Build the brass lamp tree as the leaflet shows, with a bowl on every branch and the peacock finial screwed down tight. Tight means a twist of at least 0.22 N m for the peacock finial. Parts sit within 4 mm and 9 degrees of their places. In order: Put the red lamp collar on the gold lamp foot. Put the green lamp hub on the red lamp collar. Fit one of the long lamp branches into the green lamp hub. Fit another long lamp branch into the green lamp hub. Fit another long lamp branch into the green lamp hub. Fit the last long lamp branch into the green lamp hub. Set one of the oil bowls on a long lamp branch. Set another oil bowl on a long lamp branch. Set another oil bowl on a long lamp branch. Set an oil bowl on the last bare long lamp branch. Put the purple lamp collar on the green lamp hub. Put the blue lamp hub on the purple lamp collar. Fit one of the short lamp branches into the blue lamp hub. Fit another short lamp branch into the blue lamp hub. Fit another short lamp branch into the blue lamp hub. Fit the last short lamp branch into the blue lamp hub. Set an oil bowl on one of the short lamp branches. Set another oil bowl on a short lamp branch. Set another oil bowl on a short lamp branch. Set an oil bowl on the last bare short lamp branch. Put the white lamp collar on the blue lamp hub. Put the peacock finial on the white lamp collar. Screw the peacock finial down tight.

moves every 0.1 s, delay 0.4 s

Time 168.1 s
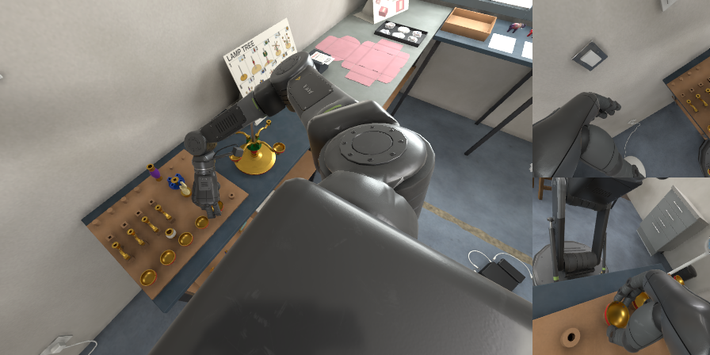C557 R459661328500600500505500400035t515521624i524571626m506571625r490540562l479540556e517570359 L372538248521597485579474445096t515512623i521394624m504394625r487393622l472396602e384533180 E445557

R500486499
hold
Rr500501499l500501498
hold
hold
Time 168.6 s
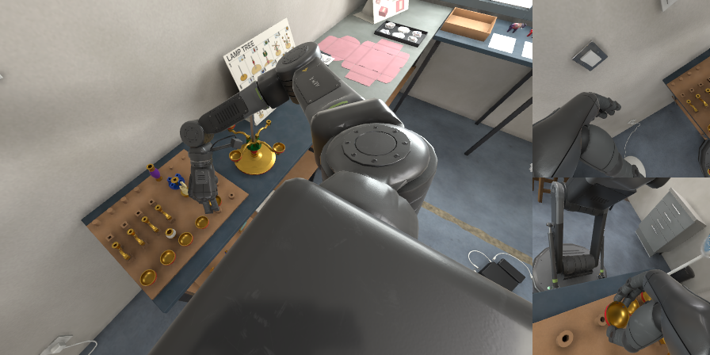C557 R458651328500600500505500400034t515521624i524570625m506571625r490541558l478541553e519566361 L372538248521597485579474445096t515512623i521394624m504394625r487393622l472396602e384533180 E445557

Rt503521495r499501499
hold
R501499500
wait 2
R503493501
R505486503500501500500
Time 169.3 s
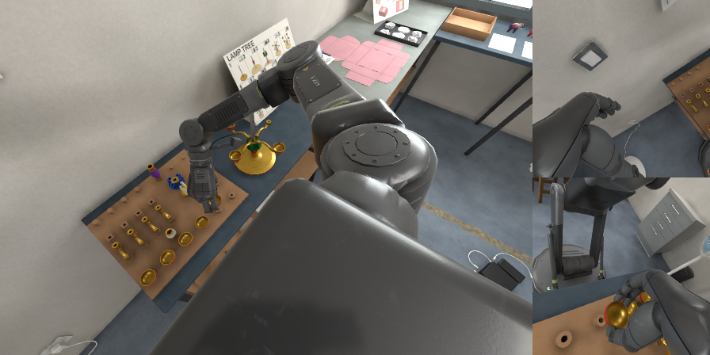C557 R458651328500600500505500400034t516521624i524570625m506570625r490542556l478542551e520565361 L372538248521597485579474445096t515512623i521394624m504394625r487393622l472396602e384533180 E445557

R512482509500505500500
R519482515500509500500e528487503
R529481523500515500500e542483502
R535479529500521500500e553481499
R542477534500528500500
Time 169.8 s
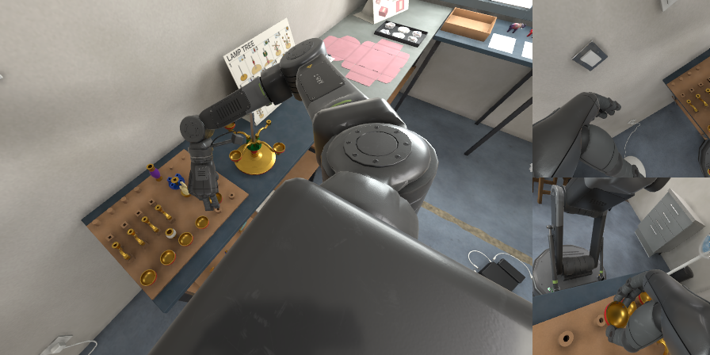C557 R460648329500600500504500400034t516521624i524570625m506570625r490542556l478542551e522564361 L372538248521597485579474445096t515512623i521394624m504394625r487393622l472396602e384533180 E445557

R545475537500534500500
R546473538500539500500
R547473539499543499500
R546473538499544500500
R545474539500545500500
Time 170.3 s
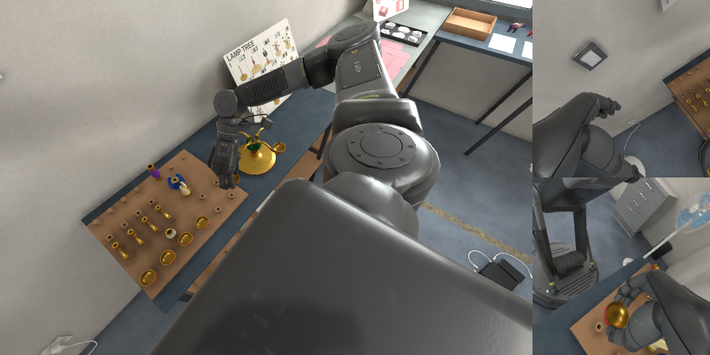C557 R476638343500600500470500405034t516521624i524570625m506570625r490542556l478542551e544556361 L372538248521597485579474445096t515512623i521394624m504394625r487393622l472396602e384533180 E445557

R543475542500546500500
R538478545500546500500e537491467
R527485551500543500500
R515492556500540500500
R502500560500536499500
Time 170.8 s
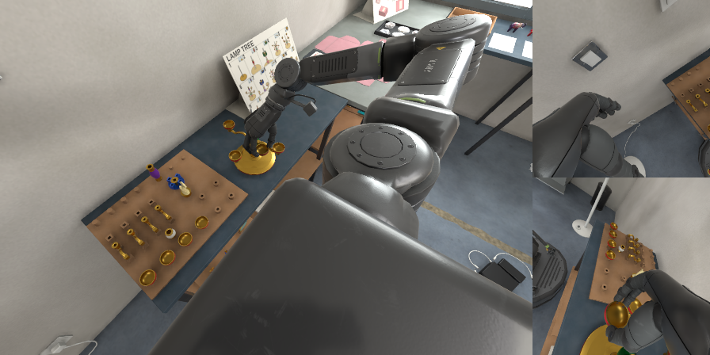C557 R498625363500600499413499451034t516521624i524570625m506570625r490542556l478542551e577548347 L372538248521597485579474445096t515512623i521394624m504394625r487393622l472396602e383533180 E445557

R491505561500534499500
R485509555500528500500
R485510548501522500500
R488514535501514500500
R491517524501508499500
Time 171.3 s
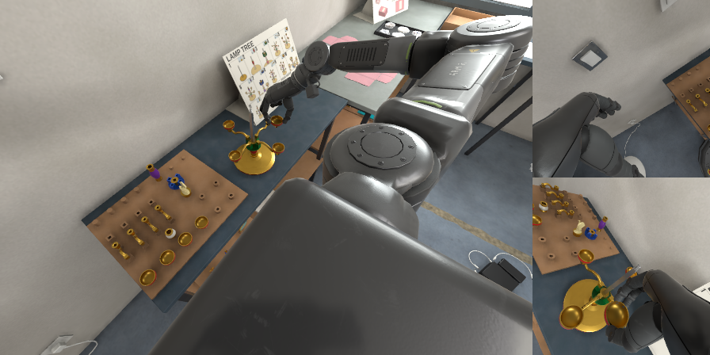C557 R507621390499600499402499518034t516521624i524570625m506570625r490542556l478542551e585545339 L372538248521597485579474445096t515512623i521394624m504394625r487393622l472396602e383533180 E445557

R495518512501503499500
R497515505
R499509500t501521495m500490497r500501500
hold
hold
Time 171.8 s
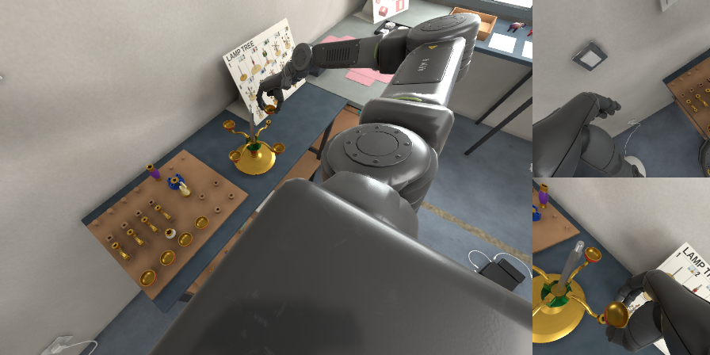C557 R502628409499600498411500546034t516521624i524570625m506570625r490542556l478542551e574548348 L372538248521597485579474445096t515512623i521394624m504394625r487393622l472396602e383533179 E445557

hold
hold
hold
R499498499
hold
hold
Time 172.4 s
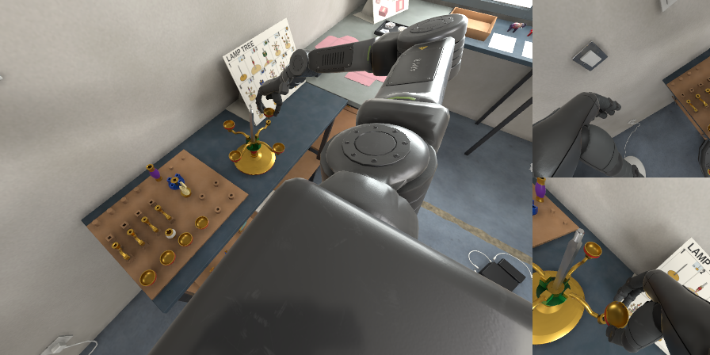C557 R501632410499600499411499546034t516521624i524570625m506571626r490543556l478542551e572549350 L372538248521597485579474445096t515512623i521394624m504394625r487393622l472396602e383533180 E445557

R498501498
R498505498
R498507499501500499500
R499507499
R499506499
R500505499
R500504499
R500503498
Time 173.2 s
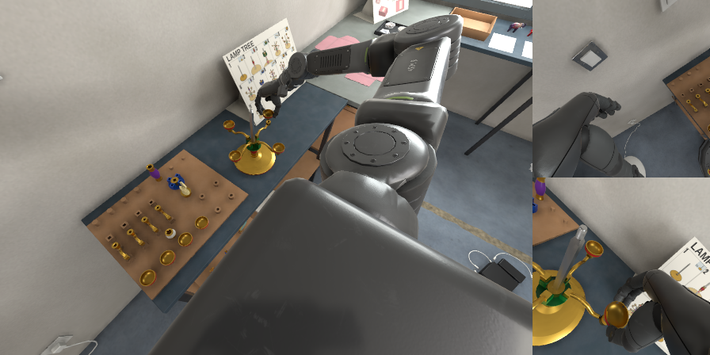C557 R500634410500600500411500546034t516521624i524570625m506571626r490543556l478542551e571550351 L372538248521597485579474445096t515512623i521394624m504394625r487393622l472396602e383533180 E445557

hold
R500500499
hold
hold
hold
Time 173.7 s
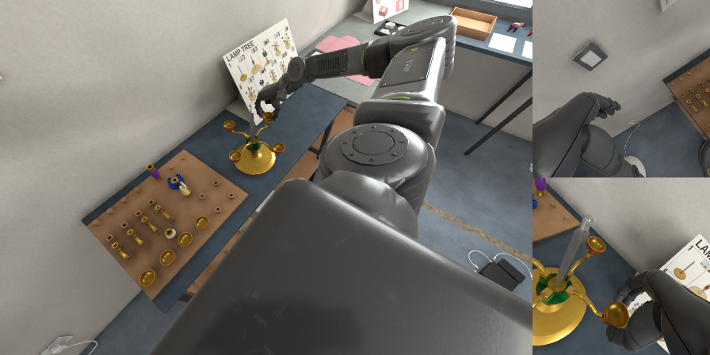C557 R500637410500600500411500546034t516521624i524570625m506571625r490543556l478542551e570550351 L372538248521597485579474445096t515512623i521394624m504394625r487393622l472396602e383533180 E445557

R499500499
R499502499
R499503499
R500503499t501516497i498491499m500492498
R500502499t500505499i499497499m500497499
Rt500499500i500501500m500501500
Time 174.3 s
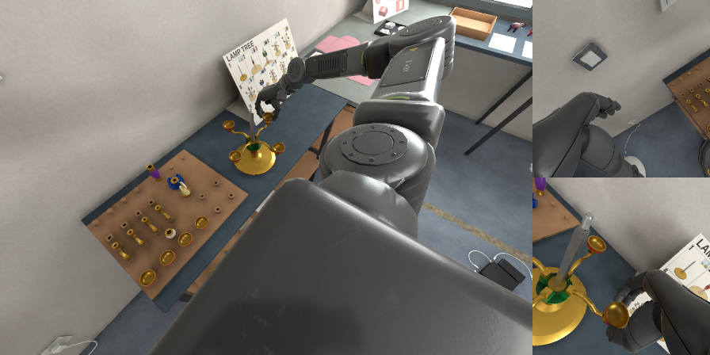C557 R500637410500600500411500546034t516521624i524570625m506571626r490543556l478542551e569551352 L372538248521597485579474445096t515512623i521394624m504394625r487393622l472396602e383533180 E445557

Rt500499500
Rt500499500i500502500m500502500
Rt500498500i500503500m500502500
Rt500495500i500506500m500506500r500499501l500499501
Rt500494500i500507500m500507500r500500503l501497503
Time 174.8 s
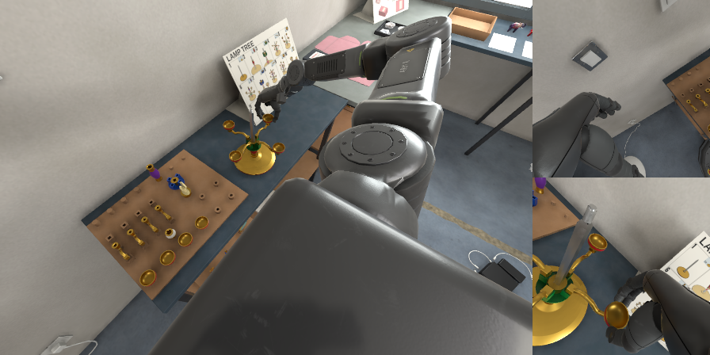C557 R500639410500600500411500546037t515519624i524571625m506571626r490543556l478542551e568551352 L372538248521597485579474445096t515512623i521394624m504394625r487393622l472396602e383533180 E445557

Rt500497500r500498506l500499504
Rr500499503l501499503
Rr500497504l501500505
Rr500498504
Rl500500504
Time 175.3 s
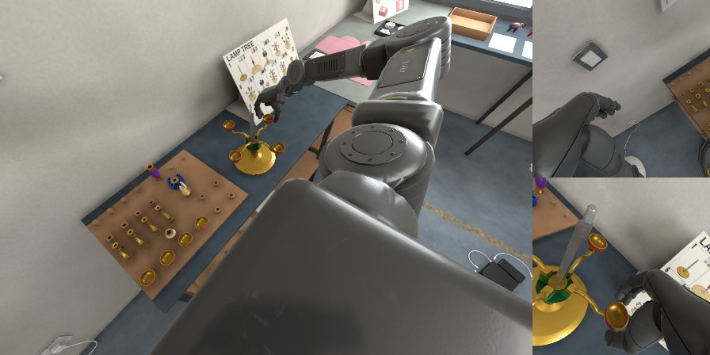C557 R500639410500600500411500546049t515514625i524578626m506578626r490542557l478540552e568551352 L372538248521597485579474445096t515512623i521394624m504394625r487393622l472396602e383533180 E445557

hold
Rr500501501
Rr500501501
R499497499
R500491499
